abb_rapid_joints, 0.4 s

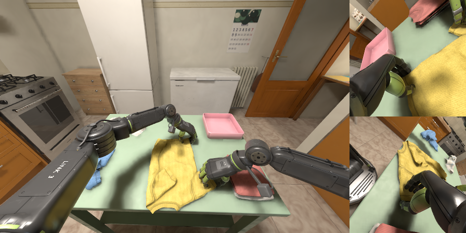R joints 66 64 -78 125 95 -55 -33, 339 -146 815, 1 0 -100, 4 100 0, 34, tips 15 22 124, 21 70 125, 4 71 125, -12 72 122, -28 74 109. L joints 83 8 -92 54 113 -57 -49, 564 -56 815, 0 1 -100, -7 100 1, 34, tips 15 -22 124, 21 -71 125, 4 -71 125, -12 -71 122, -27 -74 109. Torso joints 328. Base. Camera 109 1 1313, 81 2 -58, 2 -100 0
T_ROB_R: MoveAbsJ [66.5,63.9,-78.5,125.4,94.8,-55.4,-33.2], vmax, fine, tool0;
T_ROB_R: g_MoveTo 33.6;
T_ROB_R: Set_thumb [15.2,22.1,124.1];
T_ROB_R: Set_index [21.0,70.3,124.9];
T_ROB_R: Set_middle [3.9,71.0,124.7];
T_ROB_R: Set_ring [-12.4,72.2,121.9];
T_ROB_R: Set_little [-27.7,73.7,109.1];
T_ROB_L: MoveAbsJ [82.9,8.3,-91.8,54.3,112.9,-56.7,-49.5], vmax, fine, tool0;
T_ROB_L: g_MoveTo 33.8;
T_ROB_L: Set_thumb [14.6,-22.2,124.1];
T_ROB_L: Set_index [21.0,-70.7,125.2];
T_ROB_L: Set_middle [3.8,-71.2,125.3];
T_ROB_L: Set_ring [-12.4,-71.3,121.7];
T_ROB_L: Set_little [-27.4,-73.6,109.0];
Set_torso [327.9];
Set_base [0.0,0.0,0.0];

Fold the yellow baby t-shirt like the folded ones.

T_ROB_R: MoveAbsJ [66.3,63.9,-78.6,125.1,94.7,-55.4,-33.6], vmax, fine, tool0;
T_ROB_R: g_MoveTo 29.1;
T_ROB_R: Set_thumb [15.2,26.1,124.0];
T_ROB_R: Set_index [21.0,65.3,125.5];
T_ROB_R: Set_middle [4.0,66.1,125.3];
T_ROB_R: Set_ring [-12.4,66.2,121.9];
T_ROB_R: Set_little [-27.7,68.6,109.1];
T_ROB_L: MoveAbsJ [82.5,8.2,-91.7,53.9,113.0,-56.7,-49.9], vmax, fine, tool0;
T_ROB_L: g_MoveTo 28.1;
T_ROB_L: Set_thumb [14.7,-26.1,124.0];
T_ROB_L: Set_index [21.0,-66.7,125.2];
T_ROB_L: Set_middle [3.8,-66.2,125.3];
T_ROB_L: Set_ring [-12.4,-66.3,121.7];
T_ROB_L: Set_little [-27.4,-68.6,109.0];
